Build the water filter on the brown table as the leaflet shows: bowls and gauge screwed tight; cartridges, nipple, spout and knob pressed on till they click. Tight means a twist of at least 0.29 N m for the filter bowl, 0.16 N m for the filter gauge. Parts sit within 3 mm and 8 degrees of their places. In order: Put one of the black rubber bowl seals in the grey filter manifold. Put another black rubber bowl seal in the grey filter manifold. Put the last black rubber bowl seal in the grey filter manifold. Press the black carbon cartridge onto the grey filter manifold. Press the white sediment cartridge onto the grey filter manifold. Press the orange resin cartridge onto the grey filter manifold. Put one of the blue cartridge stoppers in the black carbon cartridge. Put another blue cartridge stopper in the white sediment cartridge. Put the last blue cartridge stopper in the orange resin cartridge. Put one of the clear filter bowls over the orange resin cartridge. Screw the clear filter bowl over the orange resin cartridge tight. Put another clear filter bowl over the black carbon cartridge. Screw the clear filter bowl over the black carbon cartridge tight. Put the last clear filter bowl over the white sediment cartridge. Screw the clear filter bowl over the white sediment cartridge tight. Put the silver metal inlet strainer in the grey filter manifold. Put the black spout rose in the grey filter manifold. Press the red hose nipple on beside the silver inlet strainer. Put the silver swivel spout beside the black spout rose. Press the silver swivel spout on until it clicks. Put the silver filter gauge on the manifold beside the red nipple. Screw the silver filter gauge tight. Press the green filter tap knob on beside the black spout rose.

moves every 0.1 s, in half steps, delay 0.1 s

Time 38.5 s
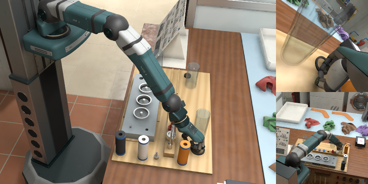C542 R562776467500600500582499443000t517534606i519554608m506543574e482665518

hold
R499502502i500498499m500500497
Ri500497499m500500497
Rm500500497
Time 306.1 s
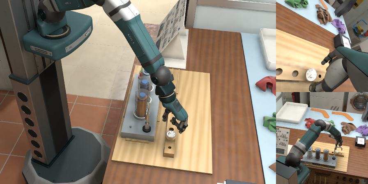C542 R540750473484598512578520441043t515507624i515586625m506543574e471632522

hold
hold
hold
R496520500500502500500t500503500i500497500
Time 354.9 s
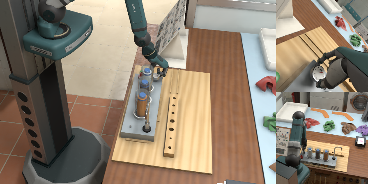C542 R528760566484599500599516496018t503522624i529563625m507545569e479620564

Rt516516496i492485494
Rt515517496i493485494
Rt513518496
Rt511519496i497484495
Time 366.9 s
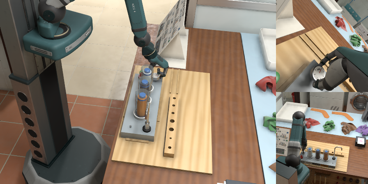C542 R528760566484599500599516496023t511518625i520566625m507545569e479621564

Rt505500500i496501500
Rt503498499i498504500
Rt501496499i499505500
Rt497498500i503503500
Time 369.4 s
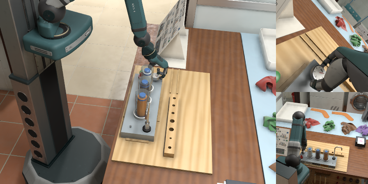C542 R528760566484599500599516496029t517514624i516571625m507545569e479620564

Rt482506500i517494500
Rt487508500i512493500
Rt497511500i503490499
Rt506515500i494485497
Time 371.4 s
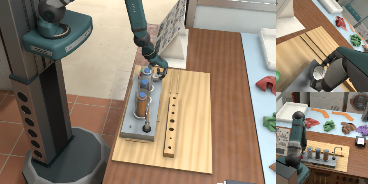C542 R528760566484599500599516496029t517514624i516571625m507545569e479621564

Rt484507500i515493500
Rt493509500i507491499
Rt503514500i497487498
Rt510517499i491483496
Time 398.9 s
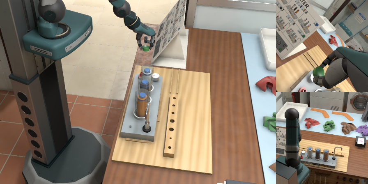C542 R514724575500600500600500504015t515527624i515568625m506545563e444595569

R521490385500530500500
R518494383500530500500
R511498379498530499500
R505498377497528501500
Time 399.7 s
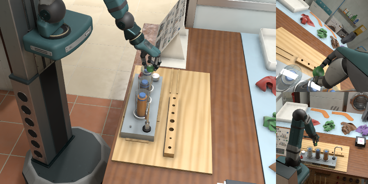C542 R517721530500600501593500462015t515527624i515568625m506545563e443595555

R458498385499528502500
R452498388500530500500
R449502389498530499500
R445508391497528501500
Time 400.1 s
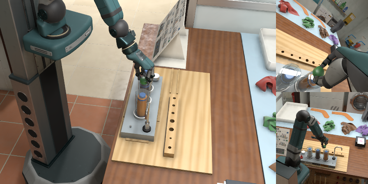C542 R509720508500600501583501444015t515527624i515568625m506545563e441595549

R447526397499526502500
R452546407499522502500
R466576431497516501500
R478600459498510499500
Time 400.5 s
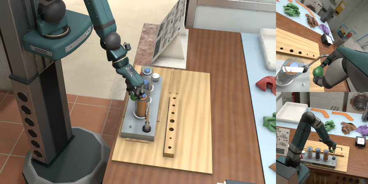C542 R500726489500600501572501431015t515527624i515568625m506545563e441598540

R488610481
R493608491
R498594496
R498572499
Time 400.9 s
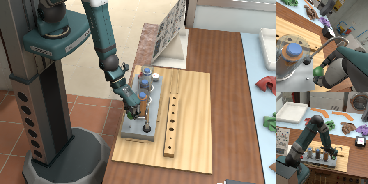C542 R498748485500600501570501429015t515527624i515568625m506545563e452611526

R497540501
R497514501
hold
R500500500
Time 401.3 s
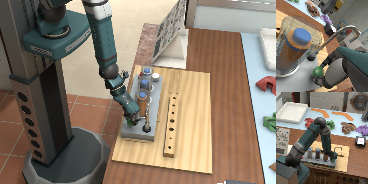C542 R497755485500600500570500429015t515527624i515568625m506545563e457618521

Rt502518495i503481494
R499504502t503528490i504472489
R495508504t504530489i505470488
R495510504t503530489
R499510502
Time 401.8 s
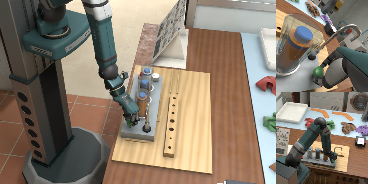C542 R497756486500600500570500429014t516527624i515567625m506545563e458619520

R500512500
R500512500
R500512500
R500512500
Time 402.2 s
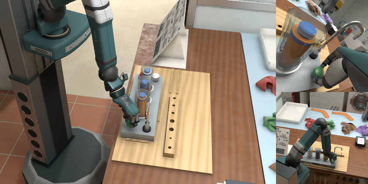C542 R497759486500600500570500429014t516527624i515567625m506545563e459620519

R500512500
R500512500
R500512500
R500512500
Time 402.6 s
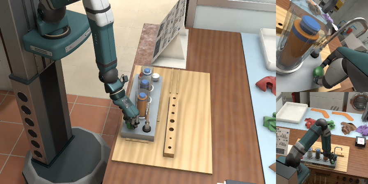C542 R497761486500600500570500429014t516527624i515567625m506545563e460622518

R500516500
R500516500
hold
hold
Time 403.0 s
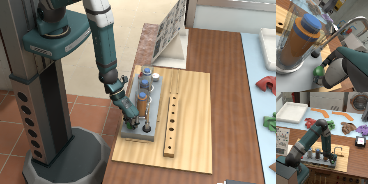C542 R497762486500600500570500429013t515528624i515566624m506545563e460623518

Rt501515496i502485496
R497510501t500501500i500500501
Rt500498500i500502500
R498502499t500496500i500504500
R498474499t500488500i500510500m500499503
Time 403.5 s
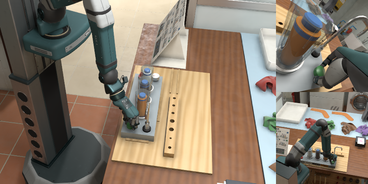C542 R497762486500600500570500429016t515526624i515568625m506545563e461624517

R498444499t500484500i500517500m500499507
R492416498500502500500t500488500i500511500m500498507
R484400495t500494500i500504500m500499507
R476394490500504500500t500499500m500500505
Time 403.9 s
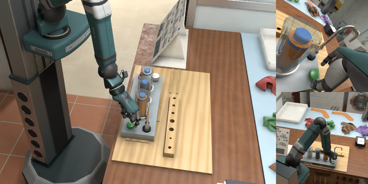C542 R496752486500600500570500428036t515512624i515583625m506543569e456615522

R468394488500508500500
R464398486502510501500m500501502
R462404485502510501500
R467420485500508500500
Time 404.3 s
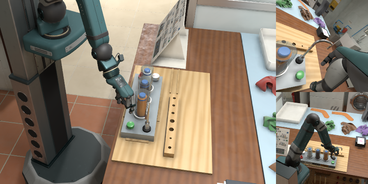C542 R490730484500600500566500425037t515511624i515582625m506543574e441600534

R474438489499506502500
R483466493
R493488496
hold
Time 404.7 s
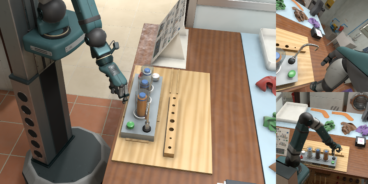C542 R485717482500600500563500422037t515511624i515582625m506544574e431594543

hold
hold
hold
hold
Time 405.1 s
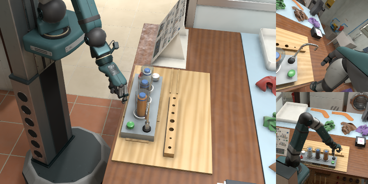C542 R485717482500600500563500422037t515511624i515582625m506544574e431594543

hold
hold
hold
hold
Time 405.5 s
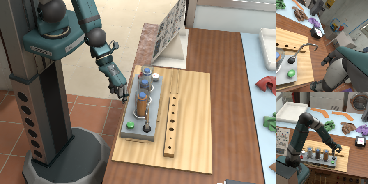C542 R485717481500600500563500422037t515511624i515582625m506544574e431594543

hold
hold
hold
hold
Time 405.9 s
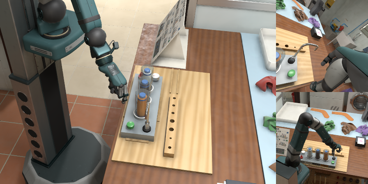C542 R485717481500600500563500422037t515511624i515582625m506544574e431594543

done
